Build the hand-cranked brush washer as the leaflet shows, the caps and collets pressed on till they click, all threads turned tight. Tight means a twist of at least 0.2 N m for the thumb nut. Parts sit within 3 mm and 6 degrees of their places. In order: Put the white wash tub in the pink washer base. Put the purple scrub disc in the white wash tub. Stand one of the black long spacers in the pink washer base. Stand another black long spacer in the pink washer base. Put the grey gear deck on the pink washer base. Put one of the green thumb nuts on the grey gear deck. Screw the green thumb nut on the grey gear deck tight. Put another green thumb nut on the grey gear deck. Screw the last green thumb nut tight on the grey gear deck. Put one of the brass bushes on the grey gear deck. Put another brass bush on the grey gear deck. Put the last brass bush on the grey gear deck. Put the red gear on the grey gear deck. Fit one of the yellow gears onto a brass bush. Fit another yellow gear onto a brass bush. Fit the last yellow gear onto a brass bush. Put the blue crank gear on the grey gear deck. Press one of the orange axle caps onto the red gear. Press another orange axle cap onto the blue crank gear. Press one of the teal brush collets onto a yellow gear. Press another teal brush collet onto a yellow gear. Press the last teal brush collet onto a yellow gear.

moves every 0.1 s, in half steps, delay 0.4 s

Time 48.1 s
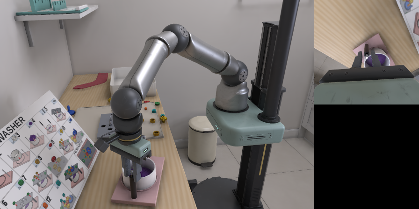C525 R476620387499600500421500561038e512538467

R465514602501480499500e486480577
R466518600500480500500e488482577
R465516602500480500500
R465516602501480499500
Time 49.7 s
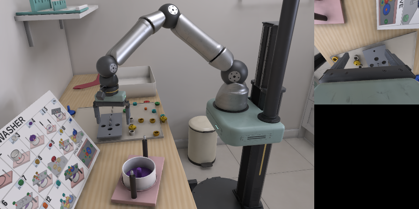C525 R449621467500600499400500508110e509526525

R484542543500492500500
R492542520500496500500
R499532504
R501518499
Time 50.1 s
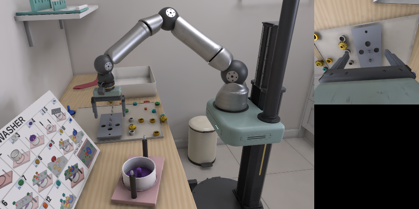C525 R442626489500600500400500492110e509530538

hold
hold
R499498499
R499500499
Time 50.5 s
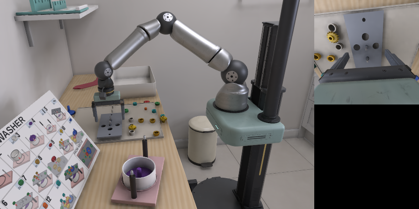C525 R440634495500600500401500488110e506535540

R500512500
R499524501
R499528501
R500524500
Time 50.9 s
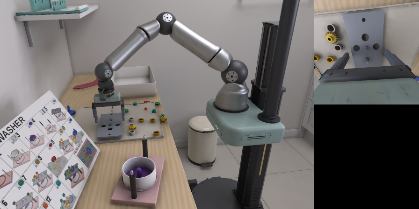C525 R440635495500600500401500488110e506535540

R500514500
R500504500
hold
R500498500501500501460
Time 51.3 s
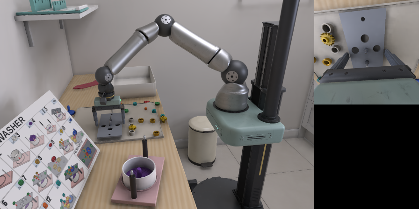C525 R439640495500600500401500488110e505537540

R500500500501500501460
R500500500500500500490
R500500500500500500490
R500500500500500500490
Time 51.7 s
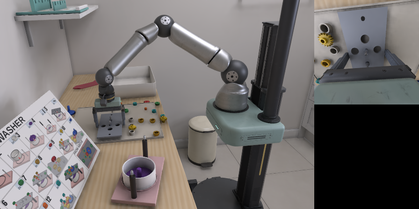C525 R440641495500600500401500488107e504538540

hold
hold
R500474500
R501448496e516478504
R512436478500502500500e518470495
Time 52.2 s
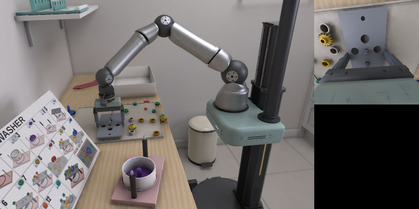C525 R440641495500600500401500488104e504537540

R521438457500506500500e518466481
R533448432500508500500
R538460418500508500500
R541468412500508500500
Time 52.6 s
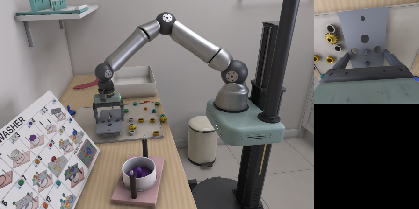C525 R440633494500600500401500489104e506535540

R542470411500506500500
R542470411499506499500
R541470412500508497500e504486455
R541472412500508500500e503488453
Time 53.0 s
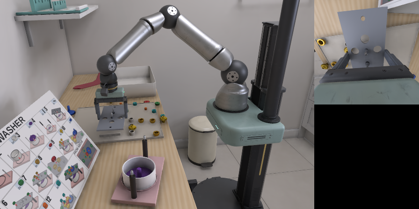C525 R447623479500600500400500494104e510527533

R542472411500508500500e505488450
R542470411500508500500e505490447
R541470412500506500500e505494447
R541470412500506500500e507496446
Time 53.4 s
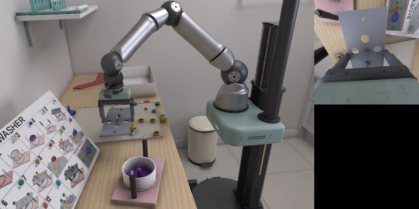C525 R456616459500600500400500500104e511523523

R542472411500508500500e505498445
R542472411500508500500
R541476412499506499500
R540488414499506501500
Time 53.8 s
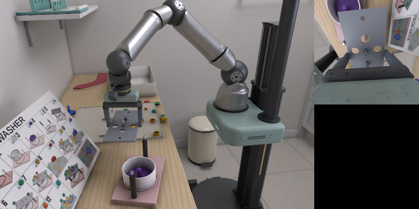C525 R466610439500600500400500506104e512520511

R537504422499508501500
R524528451
R508548483500502500500
R500548497
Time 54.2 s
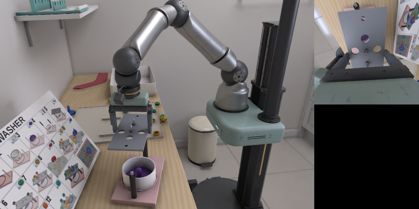C525 R475604419500600500401500511104e513520498

R500532500
R500516503
hold
R500498500
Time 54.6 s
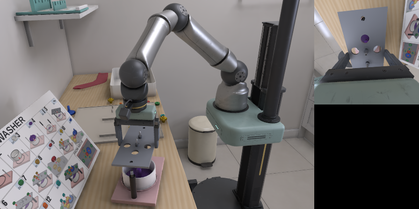C525 R479612410500600500401500515104e513524489

hold
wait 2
R500502500500502500500
R500506500
R500510500e492510503
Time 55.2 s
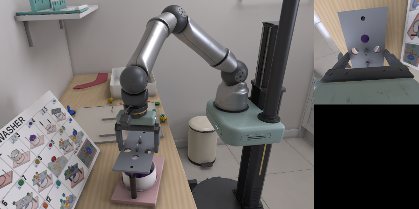C525 R479615410500600500401500515104e512525488

R500510500e490510505
R499510501499500499500e494506500
R500510500
R500510500
R500510500
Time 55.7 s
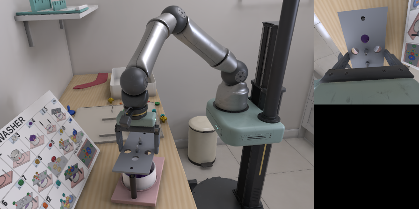C525 R479616410500600500401500516104e511526488

R500510500
R500510500
R500510500
R500506500
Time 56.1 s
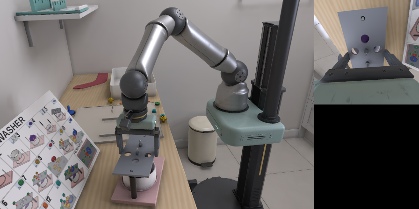C525 R479619410500600499401500516104e510527488

R500502500
hold
hold
R500500500500500500510
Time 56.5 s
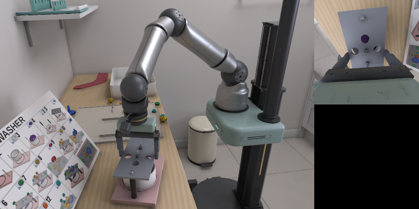C525 R479621410500600499401500516104e509528488

hold
hold
hold
hold
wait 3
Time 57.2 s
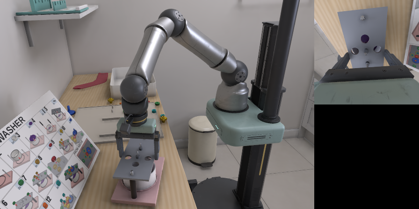C525 R479622410500600500401500516106e509528488

R500472500
R500446503500500500460
R497436524500500500460
R488444551500500500460
R481468578500500500473
R478494597e509474572
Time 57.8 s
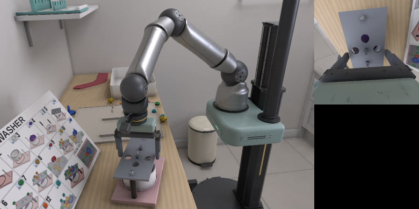C525 R479619410500600500401500516110e510527488

R477508604e508480576
R477512604
R478514603
R478514603
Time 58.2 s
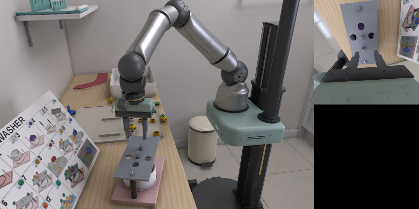C525 R477608420500600499401500516044e515520497

R478512605
R477512604e516494562
R477514604
R477514604
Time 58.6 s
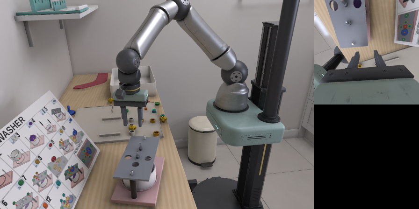C525 R472610444500600499401500516044e517515513

R478512603
R478514603
R477514604e512508552
R477514604e510510553
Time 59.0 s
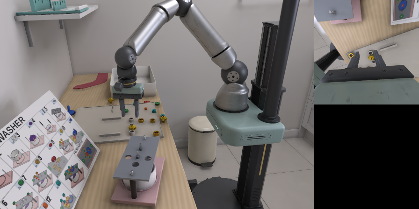C525 R467613467500600499401500516044e522513526

R477514604500498500500e510512551
R475514603e510514548
R475514603501500501500e510516545
R478516603e507518545
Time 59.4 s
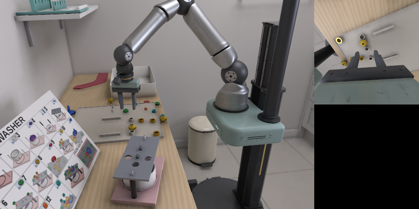C525 R462616490500600500401500516044e525514538

R479526598
R482538587
R486552553
R495560523
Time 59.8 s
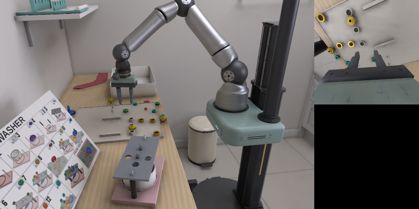C525 R457619514500600500401500515044e528517549

R499550504
R500534500
R500518500
hold
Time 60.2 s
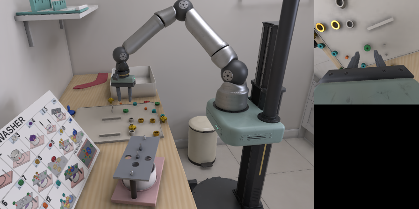C525 R453628532500600500401500515044e527523557

hold
hold
R499512499
R499522499
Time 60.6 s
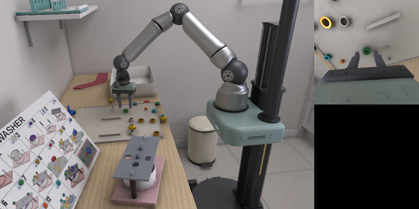C525 R453636533500600500401500515044e523526558

R500526500
R501522501
R500512500
hold
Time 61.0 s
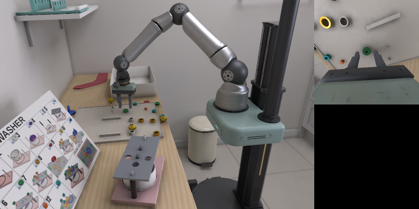C525 R453637533500600500401500515044e523527558

hold
R500500500500500500460
R500500500500500500460
R500500500500500500462
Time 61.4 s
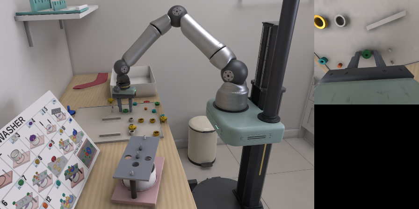C525 R453641533500600500401500515044e521529558

hold
hold
hold
R500472500e513492504
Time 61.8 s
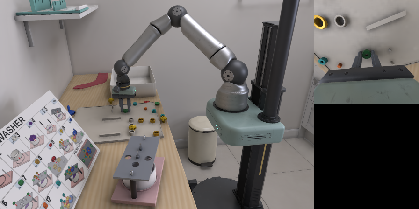C525 R453641533500600500401500515026e521529558

R501446496
R509436473
R517442444
R524454421
R530464407
R529472401e501474458
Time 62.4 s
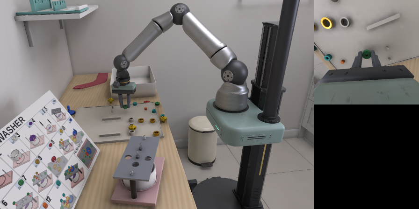C525 R453634532500600500401500515026e524527558

R529474401e499480460
R529476401
R531474400
R532474401
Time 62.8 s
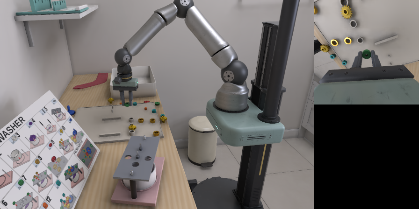C525 R459624513500600500401499515026e527518549

R532476401
R529476401
R529474401e491496456
R529474401
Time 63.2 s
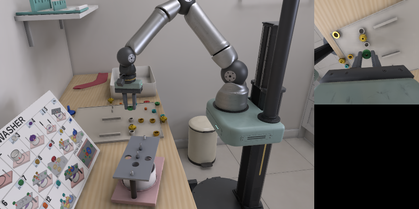C525 R465618491500600500401500515026e527513539

R529476401
R529476401
R531476403
R531478403
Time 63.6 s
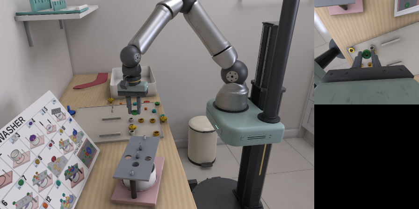C525 R472613468500600500401500515026e526511528

R528486409e481512450
R520506429
R513526454
R506532479
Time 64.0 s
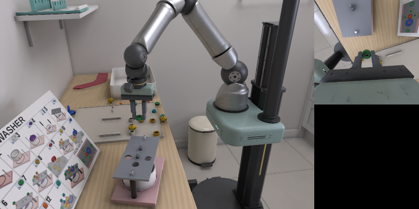C525 R478607446500600500401500515026e524510516

R501528496500502500500
R500516500
R500506500
hold
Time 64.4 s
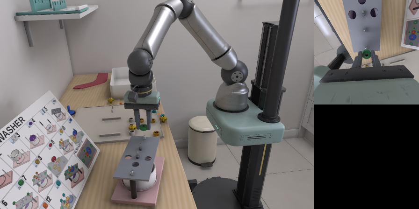C525 R482610432500600500401500515026e520513507

hold
hold
hold
hold
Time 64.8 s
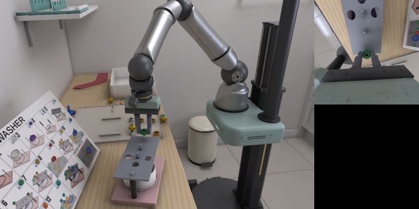C525 R482613432500600500401500516026e518515505

R501502499
R501506499
R500510500
R500510500
R500510500
R500510500
R500512500
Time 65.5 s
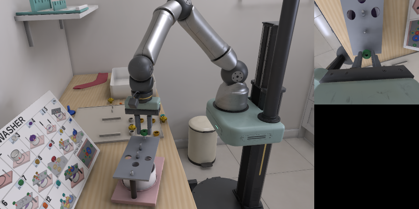C525 R483614432500600500401500516026e518515505

R500512500
R501508499
hold
R500500500
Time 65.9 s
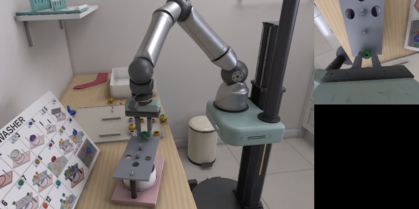C525 R482616432500600500401500516026e517516505

hold
R501500499
hold
hold
hold
R501500499500500500510
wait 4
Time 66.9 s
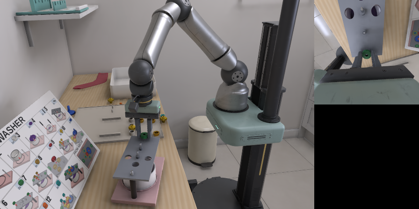C525 R482617432500600500401500516026e517516505

R500502500
R499506501
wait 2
R500500500500500500464
hold
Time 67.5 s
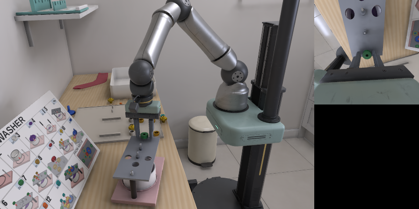C525 R483617432500600500401500516036e517516504

hold
hold
hold
hold
